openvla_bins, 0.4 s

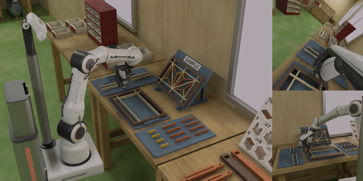R -87 -37 2340, 2 86 51, -46 -44 77, 12, tips 21 50 177, 34 84 179, 9 83 178, -14 57 94, -30 56 84. Base. Camera 1233, -2 -86 -51

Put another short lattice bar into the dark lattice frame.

86 98 185 141 124 134 23 128 128 128 128 128 128 128 128 128 128 128 128 128 128 128 128 128 128
